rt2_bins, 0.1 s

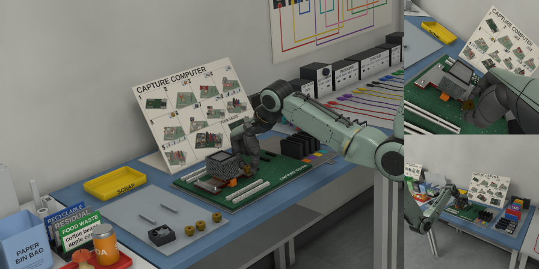R 638 79 853, 1 0 -100, 100 -7 1, 14, tips 20 33 149, 22 78 151, 8 54 85, -14 50 75. Base. Camera -389 1007 1493, 74 -56 -36, -63 -76 -11

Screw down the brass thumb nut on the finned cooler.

0 128 128 128 128 128 128 241 123 131 128 131 125 128 128 128 128 128 128 128 128 128 128
